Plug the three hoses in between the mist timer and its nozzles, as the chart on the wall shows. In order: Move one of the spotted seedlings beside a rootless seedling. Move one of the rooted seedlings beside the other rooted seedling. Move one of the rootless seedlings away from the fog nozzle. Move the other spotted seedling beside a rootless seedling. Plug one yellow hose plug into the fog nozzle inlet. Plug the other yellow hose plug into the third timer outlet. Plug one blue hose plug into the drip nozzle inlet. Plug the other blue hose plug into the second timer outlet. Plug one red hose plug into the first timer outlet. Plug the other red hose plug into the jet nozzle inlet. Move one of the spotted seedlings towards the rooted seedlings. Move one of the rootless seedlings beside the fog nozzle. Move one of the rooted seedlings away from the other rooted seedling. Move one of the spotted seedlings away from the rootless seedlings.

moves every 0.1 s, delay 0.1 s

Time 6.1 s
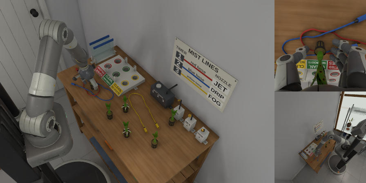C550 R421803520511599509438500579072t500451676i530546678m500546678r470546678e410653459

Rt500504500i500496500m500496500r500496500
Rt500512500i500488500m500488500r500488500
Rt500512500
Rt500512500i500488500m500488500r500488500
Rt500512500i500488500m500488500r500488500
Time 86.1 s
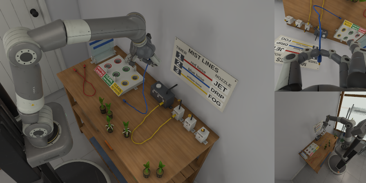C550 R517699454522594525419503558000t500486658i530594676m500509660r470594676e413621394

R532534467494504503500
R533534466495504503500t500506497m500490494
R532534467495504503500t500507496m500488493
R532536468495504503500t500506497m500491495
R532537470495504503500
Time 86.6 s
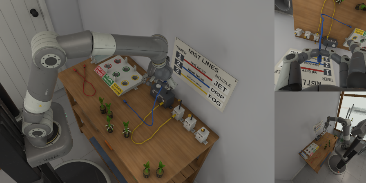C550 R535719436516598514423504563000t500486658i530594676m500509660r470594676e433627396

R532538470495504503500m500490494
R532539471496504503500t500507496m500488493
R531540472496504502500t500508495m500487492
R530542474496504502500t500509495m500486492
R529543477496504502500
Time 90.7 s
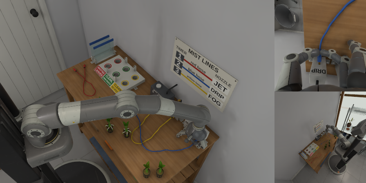C550 R583808410508600500432505574000t500487659i530595676m500509661r470594677e488699398

R503490508507495492500
R505491511505496494500
R507492513
R509492514502499498500
R511492516
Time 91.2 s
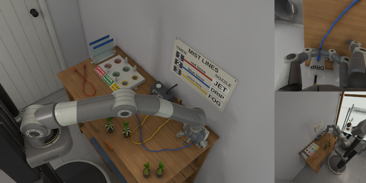C550 R583807411515599507430505571000t500487659i530595676m500509661r470594677e487692394

R512492516
hold
R510493516
R508495514
hold
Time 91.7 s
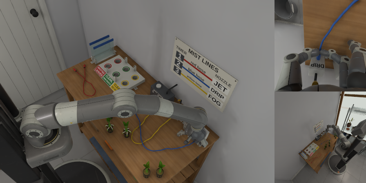C550 R584806412515599507430505571000t500487659i530595676m500509661r470594677e487693394

R508495513
hold
R507496512
R504497507
R501498502e498493500
R498499500
R497499500
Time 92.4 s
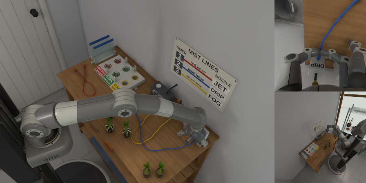C550 R584806412516598508430506571000t500486659i530595676m500509661r470594677e487691394

R498499499
hold
hold
R499499500 B500500500
hold
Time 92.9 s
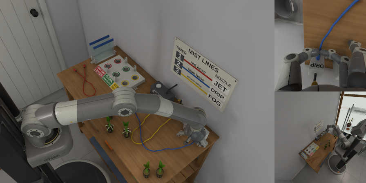C550 R583806412516598508429506570000t500486660i530595676m500508661r470594677e487691394

hold
hold
hold
R500499500500500500500
hold
hold
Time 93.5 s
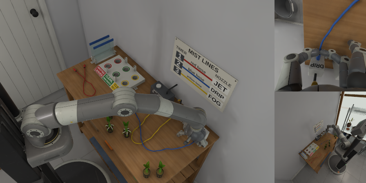C550 R583806412515598508429505570000t500486660i530595676m500508661r470594677e487691394

hold
Ri500501500m500478484r500502499
Rt500507494i500511494m500489491r500512494
Rt500496497i500520488m500505497r500521487
Rt500490500i500522486m500513499r500522486
Rt500489500i500516489m500514500r500516489
R499500500t500491500i500511492r500511492
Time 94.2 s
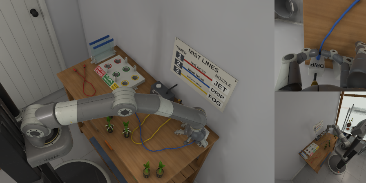C550 R583806412516598508429506570016t500479659i530618663m500518659r470618662e487691394

Rt500496499i500507494m500504500r500507494
Rt500499499
Rr500501499
Ri500505496r500504497
Ri500505496r500504496
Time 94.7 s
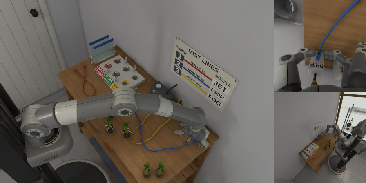C550 R583806412516598508429506570024t500475657i530621661m500522660r470623658e486691394

Rr500502498
R498495500500501500500i500502498
R493483500500503500500
R483472504500506500500
R470467512500512501500
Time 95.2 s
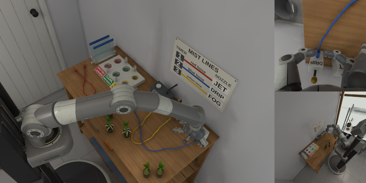C550 R580799413517598508433506574024t500475657i530625657m500522660r470625656e484682395

R458468519499517503500
R451473525499522503500
R447478529499525504500
R445481531499525504500
R446483532499525504500
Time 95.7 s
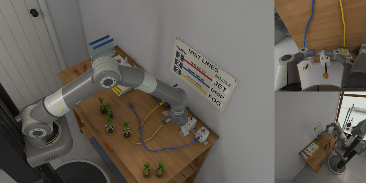C550 R553785426514599501468504595024t500475657i530625657m500522660r470625656e467656409

R446484533500526505500
R447483535500527505500e464478532
R448483536500527504500
R449484539500528504500
R450484539501530504500
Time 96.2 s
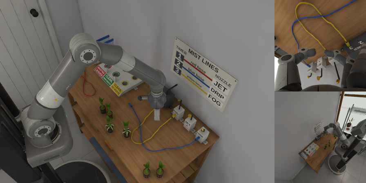C550 R523776445507600497519502598024t500475657i530625657m500522660r470625656e446644424

R452484540501531503500
R452484542502533503500
R453486542502533503500
R457489538502532502500
R462492532502528502500
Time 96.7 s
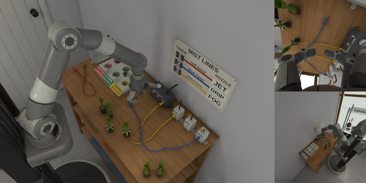C550 R497768467502600498573500568024t500475657i530625657m500522660r470625656e428637432

R470495523502521502500
R480498515501513501500e486498506
R491500507e492500505
R498501502500501501500
hold
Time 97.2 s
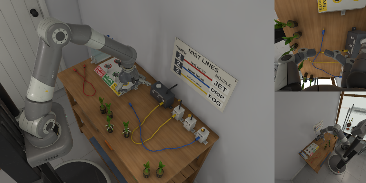C550 R488767474500600499587500550024t500475657i530625657m500522660r470625656e421636435

hold
hold
R502510502
R505522504
R507533506500501499500
